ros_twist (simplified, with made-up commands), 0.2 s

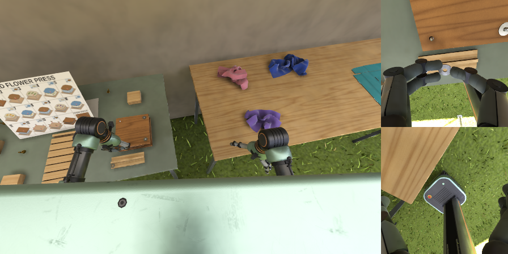R 300 -284 95, 0 -1 -100, -67 -74 1, 126, tips 0 -98 130, 12 96 133, -12 96 132. L 361 331 98, 0 0 -100, -2 -100 0, 12, tips 0 17 130, 12 -11 131, -12 -13 131. Base. Camera 114 -2 803, 45 -1 -89, -3 -100 0

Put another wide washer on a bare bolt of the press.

right_twist: {linear: {x: 0.000, y: 0.000, z: 0.000}, angular: {x: 0.00, y: 0.00, z: 0.00}}
right_gripper: {position: 0.126}
right_thumb: {thumb_x: 0.000, thumb_y: 0.000, thumb_z: 0.000}
right_index: {index_x: 0.000, index_y: 0.000, index_z: 0.000}
right_middle: {middle_x: 0.000, middle_y: 0.000, middle_z: 0.000}
left_twist: {linear: {x: 0.071, y: 0.096, z: -0.089}, angular: {x: 0.00, y: -0.01, z: -0.02}}
left_gripper: {position: 0.000}
left_thumb: {thumb_x: 0.000, thumb_y: 0.000, thumb_z: 0.000}
left_index: {index_x: 0.000, index_y: 0.000, index_z: 0.000}
left_middle: {middle_x: 0.000, middle_y: 0.000, middle_z: 0.000}
cmd_vel: {linear: {x: 0.000, y: 0.000}, angular: {z: 0.00}}
